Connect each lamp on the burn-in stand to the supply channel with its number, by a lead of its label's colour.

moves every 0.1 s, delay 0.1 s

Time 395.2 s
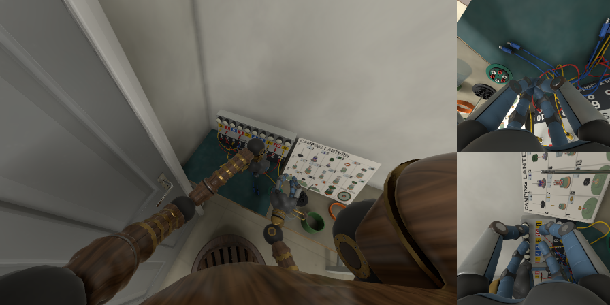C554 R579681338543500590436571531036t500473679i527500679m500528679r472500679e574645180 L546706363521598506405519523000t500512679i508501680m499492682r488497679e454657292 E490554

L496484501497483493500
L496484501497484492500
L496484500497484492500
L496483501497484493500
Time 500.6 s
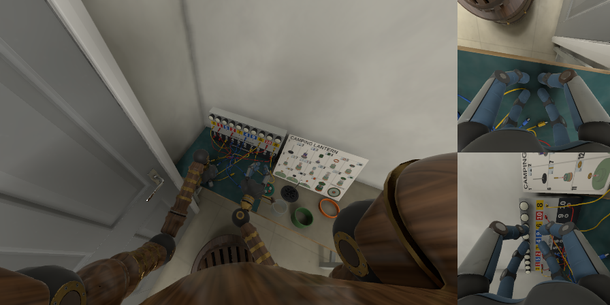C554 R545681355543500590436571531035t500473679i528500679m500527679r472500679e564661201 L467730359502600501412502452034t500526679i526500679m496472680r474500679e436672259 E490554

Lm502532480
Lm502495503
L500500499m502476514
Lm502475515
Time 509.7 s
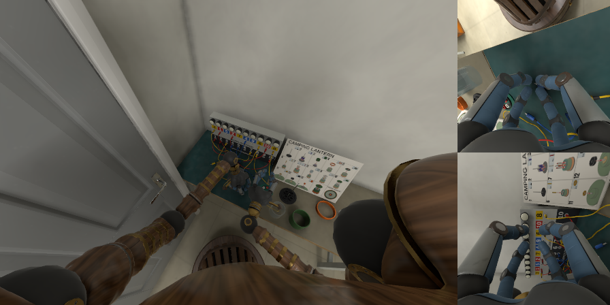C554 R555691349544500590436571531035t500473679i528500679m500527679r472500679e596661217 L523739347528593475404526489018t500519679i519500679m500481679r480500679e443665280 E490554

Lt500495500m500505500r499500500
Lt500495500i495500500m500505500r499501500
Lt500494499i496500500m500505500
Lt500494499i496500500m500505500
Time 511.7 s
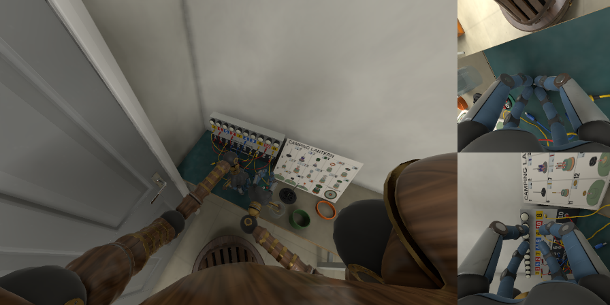C554 R555691349544500590436571531035t500473679i528500679m500527679r472500679e596661217 L523739347528593475404526489015t500518678i517500678m500483678r483499678e443665280 E490554

Lt500501501r497501501
hold
Lr500501500
L500499499t500501500
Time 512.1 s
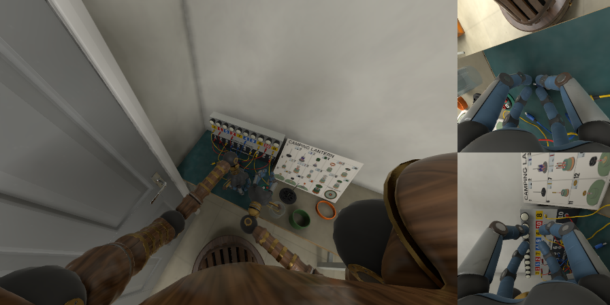C554 R555691349544500590436571531035t500473679i528500679m500527679r472500679e596661217 L523739347528593475404526489019t500519679i519500679m500481679r480500679e443665280 E490554

L500495499
L500490501r501500500
L501481508
L502475514t500499500
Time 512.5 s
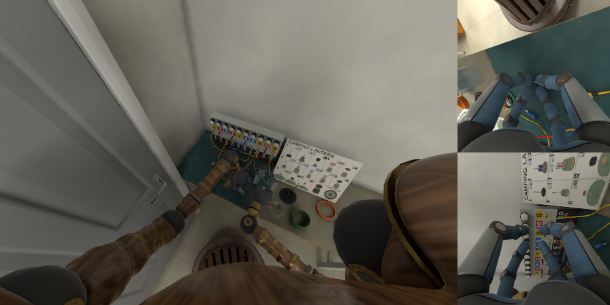C554 R555691349544500590436571531035t500473679i528500679m500527679r472500679e596661217 L523736348528593475404526489020t500520679i519500679m500481679r480500679e443665280 E490554

L503477516
L503483515
L501490509
hold
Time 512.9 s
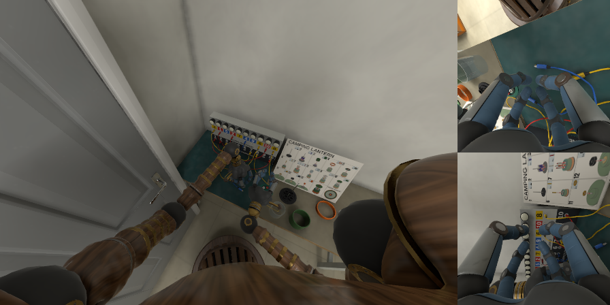C554 R555691349544500590436571531035t500473679i528500679m500527679r472500679e596661216 L525727355528593475404526489019t500519679i519500679m500481679r481500679e444661287 E490554

hold
hold
hold
R500499499 L499500498501502499500
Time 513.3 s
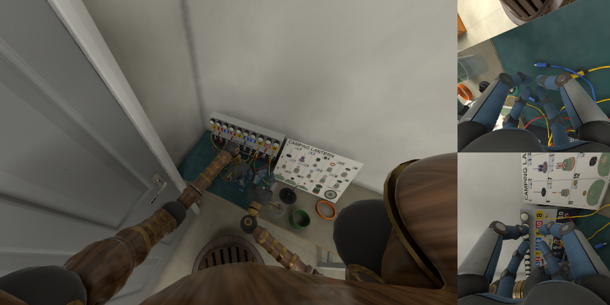C554 R555691349544500590436571531035t500473679i528500679m500527679r472500679e596661217 L525727355528593475404526489019t500519679i519500679m500481679r481500679e444661288 E490554

R501499498 L499500498502505499500
R501499498 L499499497503508498500
R501499498 L499498497504510497500
R501499498 L498499496504513496500
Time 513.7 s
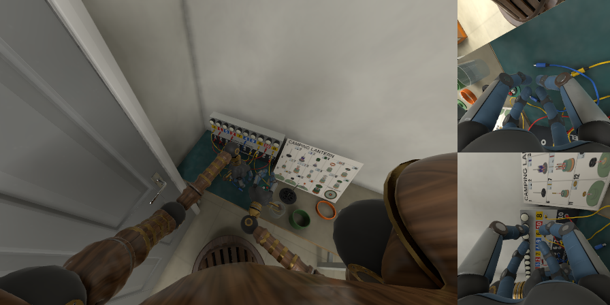C554 R556691349544500590436571531035t500473679i528500679m500527679r472500679e597661216 L524727354528593476404528499019t500519679i519500679m500481679r481500679e444661287 E490554

R501499498 L498500496505516496500
L498500496505517496500
L498499496505516496500
L498498496505516495500
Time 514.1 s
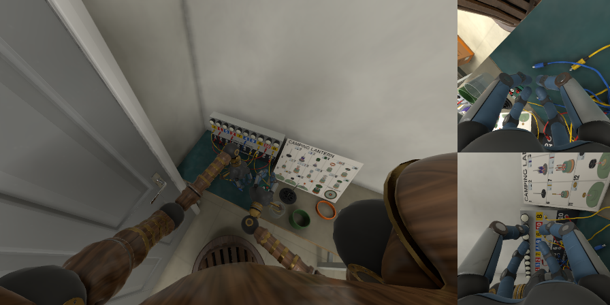C554 R557691349544500590436571531035t500473679i528500679m500527679r472500679e597661216 L524727353528593476409533524019t500519679i519500679m500481679r481500679e442661287 E490554

L498499495505516495500
L498499496506516496500
L498499496506517496500
L498499495505517496500
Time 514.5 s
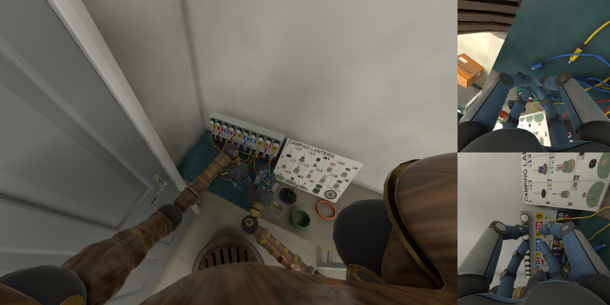C554 R557691349544500590436571531035t500473679i528500679m500527679r472500679e597661216 L524727352528593477421536549019t500519679i519500679m500481679r481500679e441662285 E490554

L498500495505516495500
L498500496505516495500
L498499496505516496500
L498499496505516496500
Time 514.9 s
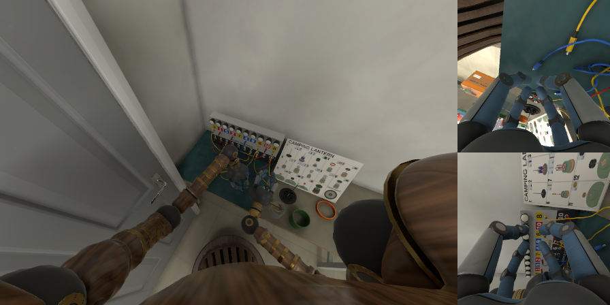C554 R557691349544500590436571531035t500473679i528500679m500527679r472500679e597661216 L523727350529593477438536570019t500519679i519500679m500481679r481500679e439663284 E490554

L498499495505516496500
L498499495505516495500
L498500495505517495500
L498500496506517496500
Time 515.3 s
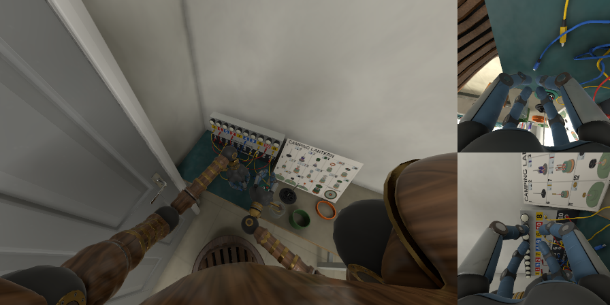C554 R557691349544500590436571531035t500473679i528500679m500527679r472500679e597661216 L522727349529593477461534586019t500519679i519500679m500481679r481500679e437663283 E490554

L498499497506516496500
L499499497504514496500
L499499498503511497500
L499499499503508498500
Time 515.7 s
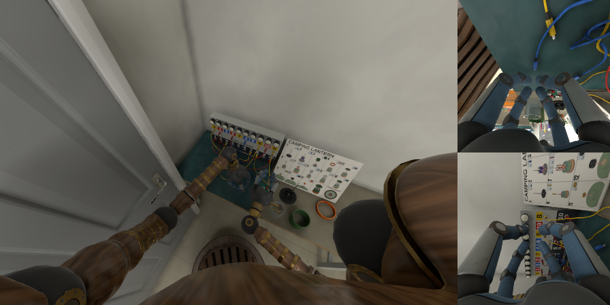C554 R557691349544500590436571531035t500473679i528500679m500527679r472500679e597661216 L522727348529593477484528594019t500519679i519500679m500481679r481500679e436663283 E490554

L499499499502505498500
L499499499501503499500
Le497498504
hold
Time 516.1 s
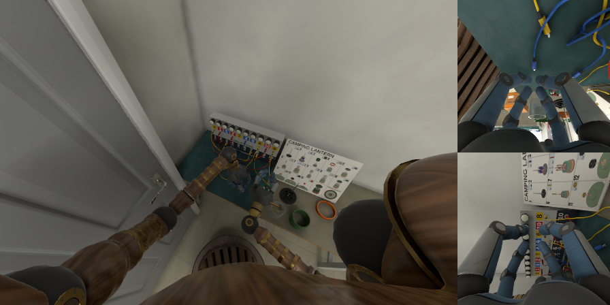C554 R557691349544500590436571531035t500473679i528500679m500527679r472500679e597661216 L522727348529593477491526596019t500519679i519500679m500481679r481500679e435663283 E490554

hold
L500504499
L501510498500499500500
L502516497
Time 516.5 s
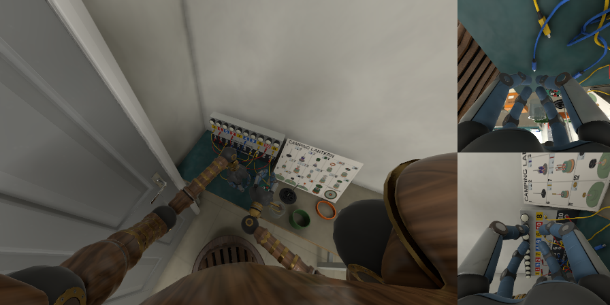C554 R557691349544500590436571531035t500473679i528500679m500527679r472500679e597661216 L522728348529593477491526596019t500519679i519500679m500481679r481500679e435663284 E490554

L502520497500499499500
L502518497
L502515497
L501510498
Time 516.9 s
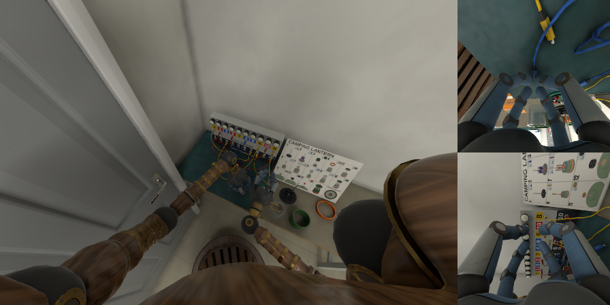C554 R557691349544500590436571531035t500473679i528500679m500527679r472500679e597661216 L523736347530593477490527596019t500519679i519500679m500481679r481500679e436663283 E490554

L500505498
hold
hold
hold
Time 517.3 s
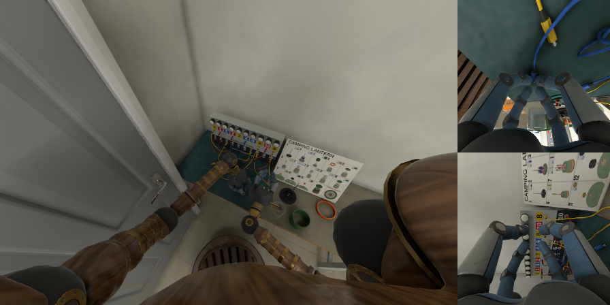C554 R557691349544500590436571531035t500473679i528500679m500527679r472500679e597661216 L524739347530593477490527596018t500519679i519500679m500481679r481500679e436663283 E490554

L499500499i495500500m500505500r506500500
hold
Li499500500m500505500r506500499
Li501500499m500505500r507500499
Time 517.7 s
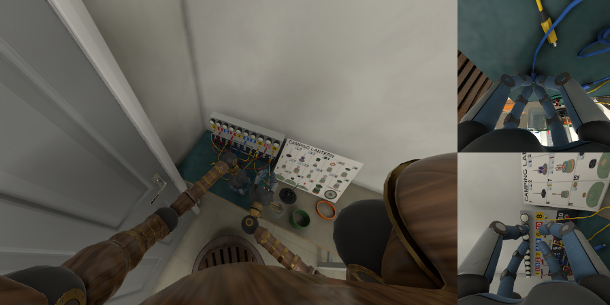C554 R557691349544500590436571531035t500473679i528500679m500527679r472500679e597661216 L524739347530593477490527596014t500519679i517500680m500484679r485500680e436664283 E490554

Lm500505500
Lm500506500r505500500
Lm500507499r505499499
Lt500495497i492501496m499509494r509499494
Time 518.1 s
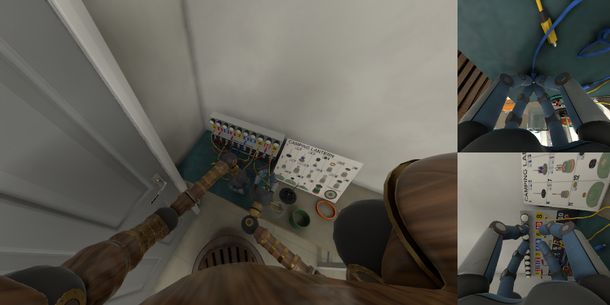C554 R557691349544500590436571531035t500473679i528500679m500527679r472500679e597661216 L524739347530593478490527596010t500519679i518499679m501489680r490501680e436664283 E490554

L499501499
L499502499t500494498m498508495r508498495
hold
L500502498
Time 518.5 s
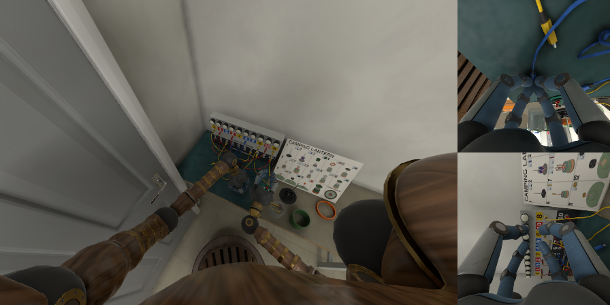C554 R557691349544500590436571531035t500473679i528500679m500527679r472500679e597661216 L524739347530593478490527596006t500516678i515499677m502490679r492502678e436664283 E490554

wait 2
L500501498
L500499498
L499498498
L499498498i493501497m498509495r509498496
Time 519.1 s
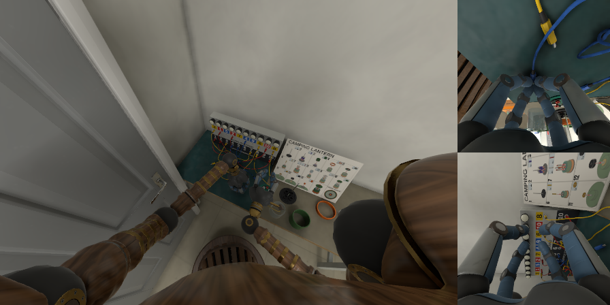C554 R557691349544500590436571531035t500473679i528500679m500527679r472500679e597661216 L524739347530593478490526596006t500516678i516499677m502490679r492502678e436663283 E490554

Lt500495497i492501496m498510494r510498495
Lt500494497i491501496m498511494r511498494
Lt500493496i490501495m498512493r512498493
Lt500496501i503501501m498504500r502498500
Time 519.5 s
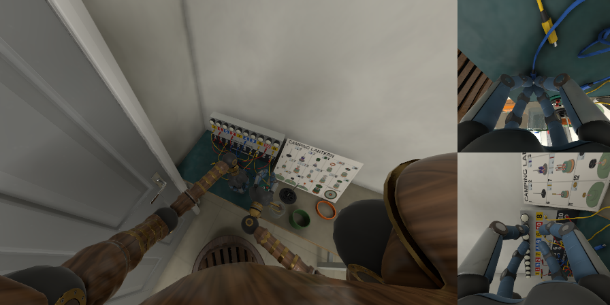C554 R557691349544500590436571531035t500473679i528500679m500527679r472500679e597661216 L524739347530593477490527596005t500516678i515499678m502491679r492502679e436664282 E490554

Lt500502501m498492500r490498500
hold
L499499499t500503500
Lt500503500i501501501
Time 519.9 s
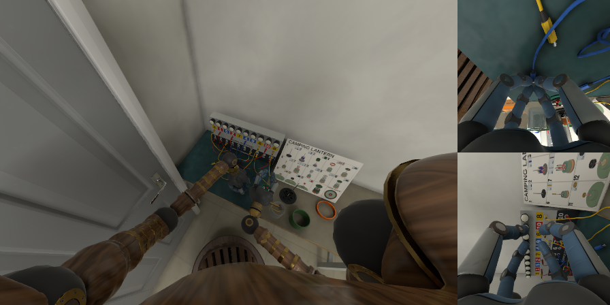C554 R557691349544500590436571531035t500473679i528500679m500527679r472500679e597661216 L524739347530593477490527596011t500516679i517499678m500486679r486500678e436664283 E490554

L500499499t500495500i496501500m500505500r504500500
Lm500505500
Lt500494500i495500500m500505500r505500500
Lt500493499i494501500m500506500r505500500
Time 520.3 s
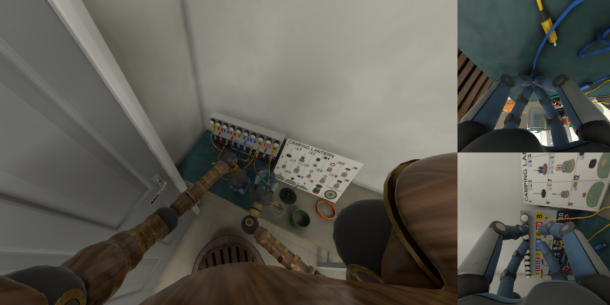C554 R557691349544500590436571531035t500473679i528500679m500527679r472500679e597661216 L524738347530593477490527596009t500515680i516499679m500486679r486500679e436664283 E490554

Lt500493499i493501499m500506500r505500500
Lt500493498i492502498m500506499r506500499
Lt500495498i494502497m500504498r504500498
Lt500483490i476502486m500522486r521500487
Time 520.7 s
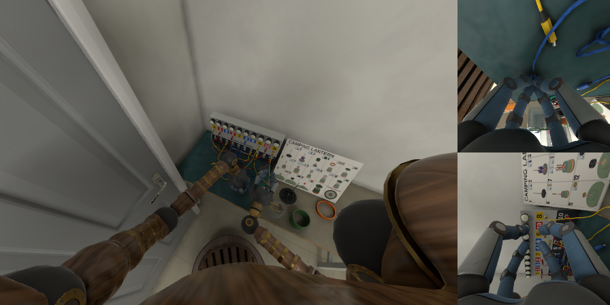C554 R557691349544500590436571531035t500473679i528500679m500527679r472500679e597661216 L524738347530593478490526596003t500512681i515498681m500489681r488500681e436663283 E490554

Lt500472481i460502471m500538471r537500472
Lt500465473i451502458m500547458r546500459
Lt500466474m499546459r545500460
hold
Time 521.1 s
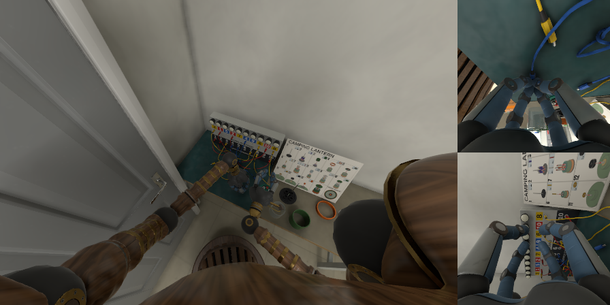C554 R557691349544500590436571531035t500473679i528500679m500527679r472500679e597661216 L524738347530593478490527596000t500509679i513497680m501492679r490500679e436664283 E490554

Lt500469478i456504464m500541465r541500466
Lt500474482i462504471m500535472r535500473
Lt500480487i469504479m500528480r528500481
L499498499t500477484i465504475m500532476r532500476
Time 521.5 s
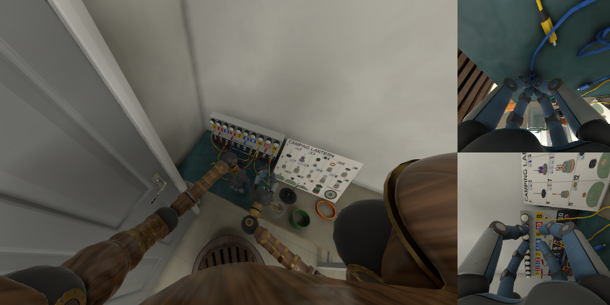C554 R557691349544500590436571531035t500473679i528500679m500527679r472500679e597661216 L524738347530593477490527596000t500509679i513496680m500492679r490500679e436664283 E490554

L498495499t500473482i461503471m500536472r536500472
L498489500500499500500t500478486i467503478m500530479r530500479
L497484502500498500500t500483489i474503483m500524484r524500484
L497480503501496500500
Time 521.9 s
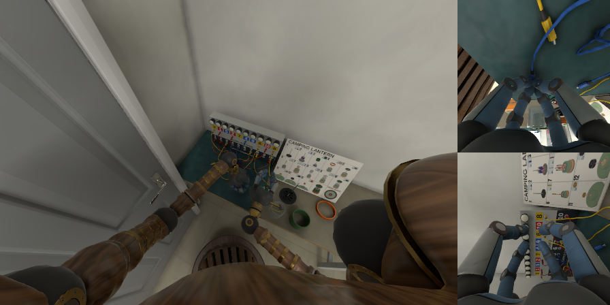C554 R557691349544500590436571531035t500473679i528500679m500527679r472500679e597661216 L523736347530593478489527596000t500509680i513497681m500492679r490500679e436664282 E490554

L497476505501492500500
L497475507501489500500t500481488i471503481m500526482r526500482
L499475509502486499500
L500476509502483499500t500477485i467503477m500531478r531499478
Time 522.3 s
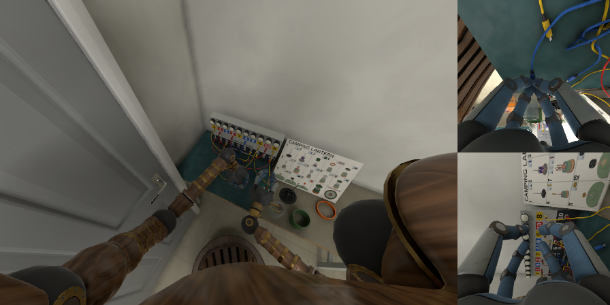C554 R557691349544500590436571531035t500473679i528500679m500527679r472500679e597661216 L522726350533593483479525594000t500510680i513497681m500492679r490501679e435665280 E490554

L499476509502482499500t500481488i471503481m500526482r526499482
L499476510503483499500t500477485i467503477m500530478r531500478
L499476510503483499500t500474483i463503473m500534474r535500474
L500476509502482499500t500472480i459503468m500538469r539499470
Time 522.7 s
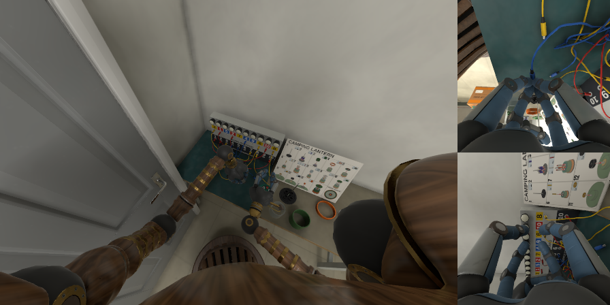C554 R557691349544500590436571531035t500473679i528500679m500527679r472500679e597661216 L523716355537593495455522586000t500509680i513497681m500492679r490501679e435667276 E490554

L500476509502482499500t500469477i455503463m500542464r542500465
L499478509502483499500t500466475i452504459m500545460r545500461
L498480510501483499500
L497483511498484498500
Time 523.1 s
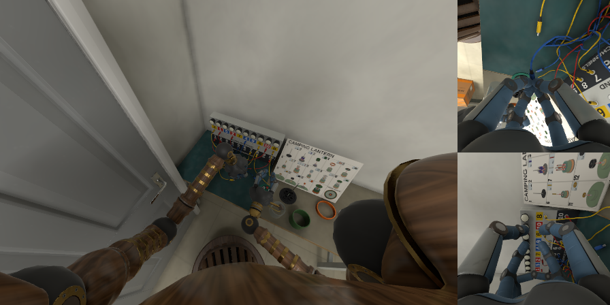C554 R557691349544500590436571531035t500473679i528500679m500527679r472500679e597661216 L523705360538592509433521572000t500509679i513496680m500493679r490501679e436668273 E490554

L496488512496485496500t500467474
L495493513494486494500
L492496514492487493500
L491498514491487493500
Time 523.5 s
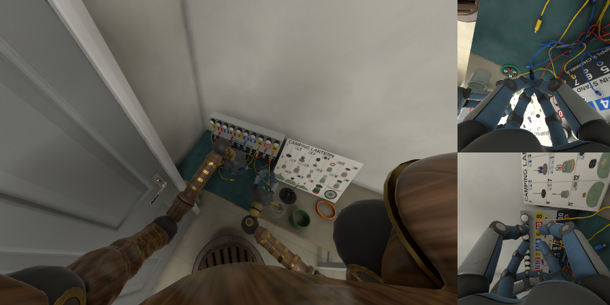C554 R557691349544500590436571531035t500473679i528500679m500527679r472500679e597661216 L521700366540591512420528552000t500509679i513496680m500493679r490501679e436667276 E490554

L491499514491487493500t500469476i455504462m500542463r543499464
L492499513491487492500t500468476i454504461m500543462r543499463
L492499513490487492500t500467475i453504459m500544460r545500461
R496500500 L491499513490487493500
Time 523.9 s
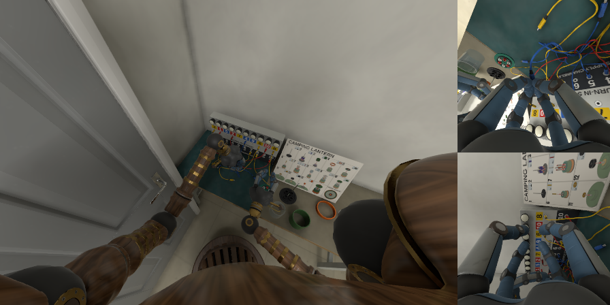C554 R557691349544500590436571531035t500473679i528500679m500527679r472500679e597661216 L518700372548587509415544530000t500509679i513496680m500493679r490500679e435665279 E490554

R490500502500499500500 L491498514491487493500
R482501506 L491499514491487492500
R472502510500498500500 L491500513491487492500
R463503514500497500500 L492500513491487492500
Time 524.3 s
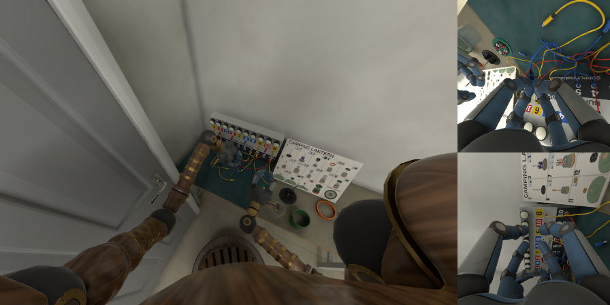C554 R552691350543500590436571530035t500473679i528500679m500527679r472500679e595663218 L515699379557582506418556505000t500509679i513496680m500493679r490500679e434664282 E490554

R455503517500497500500 L492499514491487493500
R452504519500497500500 L491499513490487493500
R451504519500497500500 L491499513490487492500
R452504519499496500500 L491499514491487492500
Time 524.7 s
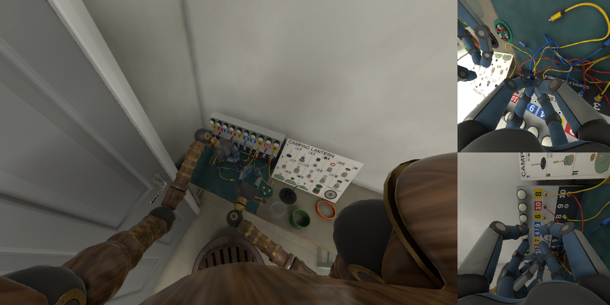C554 R534693358539500592435571528035t500473679i528500679m500527679r472500679e584669228 L512699385564576506426564480000t500509679i513496680m500493679r490500679e433663283 E490554

R451504519499496500500 L492499513491487493500
R455503517500496501500 L493499512492488493500
R461502515500497501500 L494499510493489494500
R470502511499498500500 L495499507494492496500t500469477i455504463m500542464r543500464
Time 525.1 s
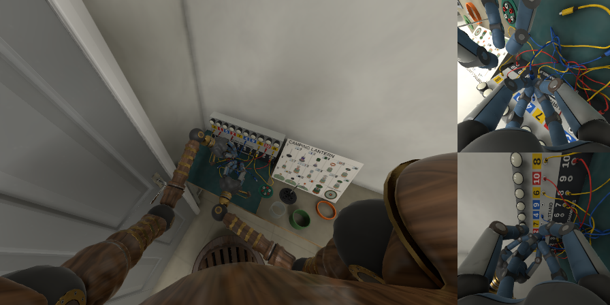C554 R513695367535500594434571525035t500473679i528500679m500527679r472500679e571674241 L509699392571569509440568458000t500509679i513496680m500493679r490500679e433662285 E490554

R479501507499498500500 L497499504496494497500t500474482i462504471m500536472r536500472
R488501503 L499499502498496498500t500480487i469504479m500528480r529500480
Lt500483490i474504484m500523485r524500485
R500499499 L500499499i474504483
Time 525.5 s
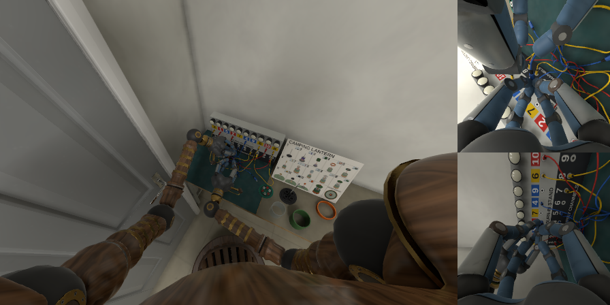C554 R503696370533500595433571523035t500473679i528500679m500527679r472500679e565675247 L507699394574566512448567447000t500509680i513496680m500492679r490500679e433662284 E490554

hold
Lt500482489m500524484
R502500502500498500500
R505500507500496500500
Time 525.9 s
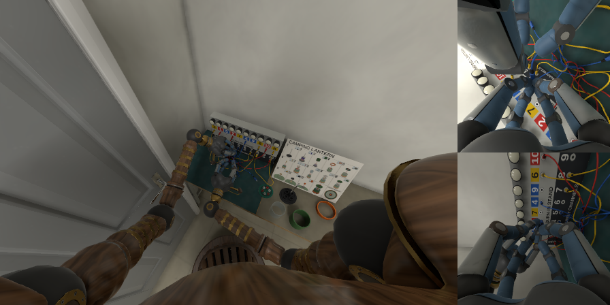C554 R503696371532500595433571523035t500473679i528500679m500527679r472500679e564675247 L507699394574566512448567447000t500509680i513497681m500492679r489501680e433662285 E490554

R509501512500494500500
R513504516499492500500
R512506518499493501500t500501499i497500499m500498499r503500499
R509509518500495501500t500507497i489500495m500490495r511500495
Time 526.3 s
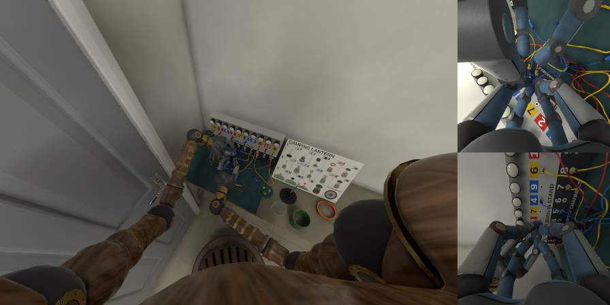C554 R506697376524501597431571516035t500473679i528500679m500527679r472500679e568674244 L507699394574566512448567447000t500509680i513497681m500492679r489501680e433662285 E490554

R505510516t500504500i496500500m500496500r504500500
R503507514t500503499i494500498m500495498r505500498
R503504511t500498502i503500503m500504503r497500503
R502502507t500501499i498500499m500498499r502500499
